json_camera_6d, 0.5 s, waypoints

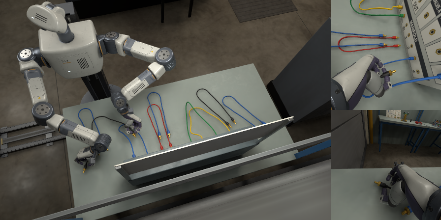R -438 305 1297, -10 76 64, -99 -16 4, 14, tips 17 26 106, 18 68 108, 6 44 75, -10 40 66, -21 39 60. L -182 134 1300, -17 95 27, -77 4 -63, 3, tips 19 -33 106, 18 -57 108, 7 -45 62, -10 -42 56, -22 -42 51. Base. Camera 1350, 2 -39 -92
{"right": {"position": [-0.438, 0.305, 1.297], "rotation": [-0.135, 0.626, -0.768, -0.986, -0.162, 0.041], "gripper": 0.014, "thumb": [0.017, 0.026, 0.106], "index": [0.018, 0.068, 0.108], "middle": [0.006, 0.044, 0.075], "ring": [-0.010, 0.040, 0.066], "little": [-0.021, 0.039, 0.060]}, "left": {"position": [-0.182, 0.134, 1.300], "rotation": [0.612, 0.320, -0.723, -0.772, 0.043, -0.635], "gripper": 0.003, "thumb": [0.019, -0.033, 0.106], "index": [0.018, -0.057, 0.108], "middle": [0.007, -0.045, 0.062], "ring": [-0.010, -0.042, 0.056], "little": [-0.022, -0.042, 0.051]}, "base": [0.000, 0.000, 0.000]}

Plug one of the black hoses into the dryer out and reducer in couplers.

{"right": {"position": [-0.450, 0.324, 1.324], "rotation": [-0.157, 0.624, -0.765, -0.981, -0.185, 0.050], "gripper": 0.014, "thumb": [0.017, 0.027, 0.106], "index": [0.017, 0.068, 0.109], "middle": [0.005, 0.044, 0.074], "ring": [-0.010, 0.040, 0.066], "little": [-0.021, 0.039, 0.059]}, "left": {"position": [-0.182, 0.134, 1.300], "rotation": [0.612, 0.320, -0.723, -0.772, 0.043, -0.634], "gripper": 0.000, "thumb": [0.021, -0.055, 0.092], "index": [0.024, -0.035, 0.093], "middle": [0.007, -0.045, 0.062], "ring": [-0.010, -0.043, 0.056], "little": [-0.021, -0.041, 0.051]}, "base": [0.000, 0.000, 0.000]}
